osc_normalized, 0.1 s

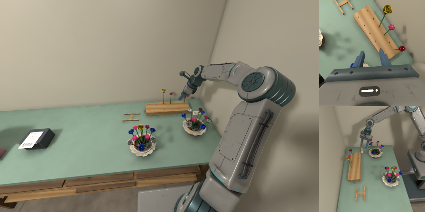R 660 -72 228, 31 33 -89, 85 -51 11, 44. Base. Camera 7 142 736, 74 -7 -67, -10 -100 0

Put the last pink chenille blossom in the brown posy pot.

[0.131, 0.037, -0.026, 0.025, 0.011, -0.054, 0.20, 0.000, 0.000, 0.000]
